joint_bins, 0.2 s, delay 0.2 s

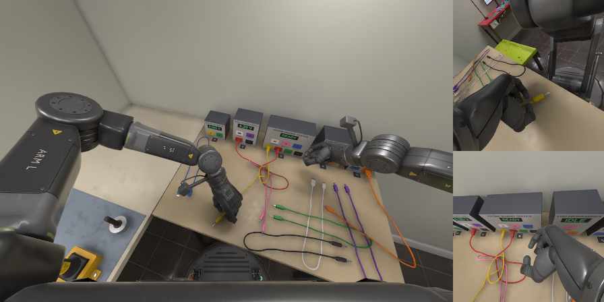R joints 103 82 -121 123 -116 37 -81, 416 -274 912, 5 67 -74, 83 -44 -34, 8, tips 17 30 107, 18 64 108, 6 44 74, -10 40 66, -22 39 59. L joints 90 19 -120 106 -62 46 116, 257 10 811, -7 13 -99, 68 74 5, 3, tips 17 -34 106, 18 -60 108, 6 -43 74, -10 -40 66, -21 -39 59. Torso joints 300. Base. Head 0 50. Camera 85 -2 1383, 61 0 -79, 0 -100 0

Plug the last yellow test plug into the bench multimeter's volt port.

128 128 128 128 128 128 128 22 128 128 128 128 128 128 128 128 128 128 128 128 128 128 128 127 128 128 127 128 128 127 7 128 128 128 128 128 128 128 128 128 128 128 128 128 128 128 128 128 128 128 128 128
